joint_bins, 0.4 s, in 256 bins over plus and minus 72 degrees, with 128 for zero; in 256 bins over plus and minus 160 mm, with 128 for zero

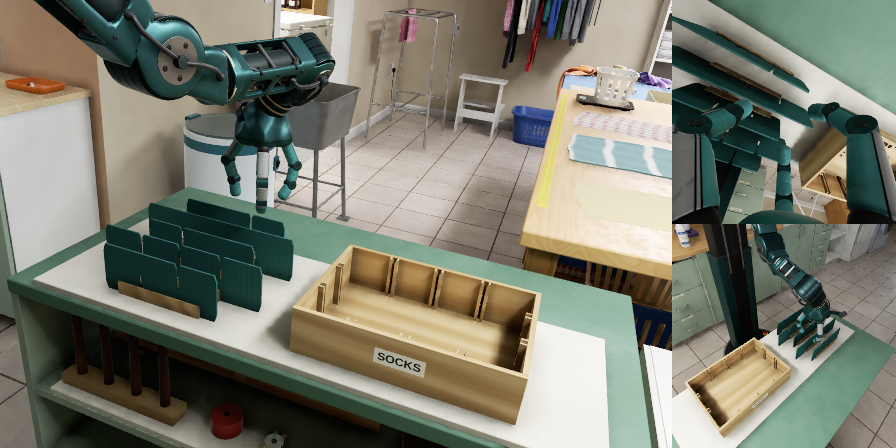R joints 18 41 52 39 -102 80, 570 -89 154, 0 0 -100, -4 -100 0, 71, tips 0 -51 153, 35 20 153, -35 20 153. Torso joints 811. Base. Camera -241 -512 524, 86 30 -41, 37 -93 9

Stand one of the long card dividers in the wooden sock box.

128 99 177 122 151 189 58 128 141 127 118 121 127 138 121 127 128 128 128 128
